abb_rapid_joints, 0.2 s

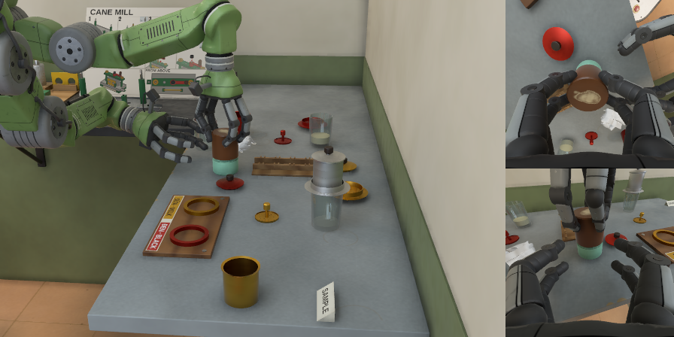R joints -64 9 19 58 61 126 -37, 459 48 55, 76 -60 -25, -62 -78 0, 68, tips 19 -42 147, 18 42 147, -18 41 147, -18 -42 147. L joints -24 1 65 42 128 138 96, 510 3 84, 1 -1 -100, -56 83 -1, 28, tips 20 19 144, 18 -25 146, -18 -33 145, -18 28 145. Torso joints 740. Base. Camera 205 -1190 504, 28 88 -37, 95 -30 -1
T_ROB_R: MoveAbsJ [-64.4,9.1,18.8,57.6,61.5,126.2,-36.8], vmax, fine, tool0;
T_ROB_R: g_MoveTo 67.8;
T_ROB_R: Set_thumb [18.7,-41.9,146.9];
T_ROB_R: Set_index [18.4,41.9,146.9];
T_ROB_R: Set_middle [-18.4,41.1,147.1];
T_ROB_R: Set_ring [-18.4,-41.6,146.8];
T_ROB_L: MoveAbsJ [-24.4,0.8,65.5,42.0,127.6,138.1,96.2], vmax, fine, tool0;
T_ROB_L: g_MoveTo 27.9;
T_ROB_L: Set_thumb [19.8,18.8,144.3];
T_ROB_L: Set_index [18.4,-25.1,145.6];
T_ROB_L: Set_middle [-18.4,-32.8,144.9];
T_ROB_L: Set_ring [-18.4,27.6,145.2];
Set_torso [740.3];
Set_base [0.0,0.0,0.0];

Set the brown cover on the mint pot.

T_ROB_R: MoveAbsJ [-64.3,9.2,18.8,57.7,61.6,126.0,-36.8], vmax, fine, tool0;
T_ROB_R: g_MoveTo 68.4;
T_ROB_R: Set_thumb [18.6,-42.1,146.9];
T_ROB_R: Set_index [18.4,42.3,146.9];
T_ROB_R: Set_middle [-18.4,41.5,147.1];
T_ROB_L: MoveAbsJ [-24.0,0.1,68.0,37.3,130.2,134.2,68.5], vmax, fine, tool0;
T_ROB_L: g_MoveTo 13.1;
T_ROB_L: Set_thumb [18.6,-8.1,130.1];
T_ROB_L: Set_index [18.4,19.1,121.7];
T_ROB_L: Set_middle [-18.4,11.3,126.8];
T_ROB_L: Set_ring [-18.4,-19.2,121.3];
